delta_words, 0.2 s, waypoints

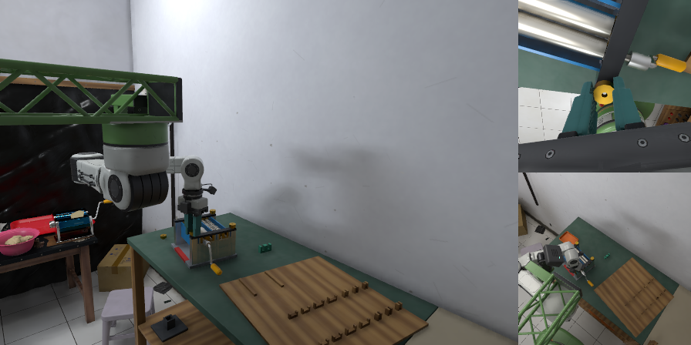R -213 433 1015, 0 100 0, 87 0 -49, 23. Base. Camera 569, 1 21 98, 100 -4 0

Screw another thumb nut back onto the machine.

R down 1 away 1 cw 20 open 10 B500500500
